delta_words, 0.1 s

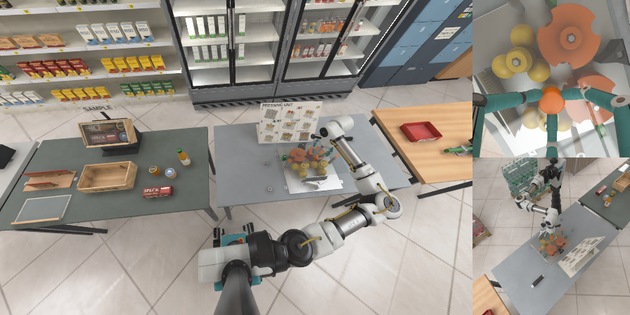R 494 866 492, 2 100 0, 73 -2 68, 27, tips 0 -19 198, 17 11 199, -18 12 199. Base. Camera 1014, -1 87 48, 100 1 0

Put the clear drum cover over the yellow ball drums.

R down 5 near 1 close 15t500523492i465482483m536481482 B500500500
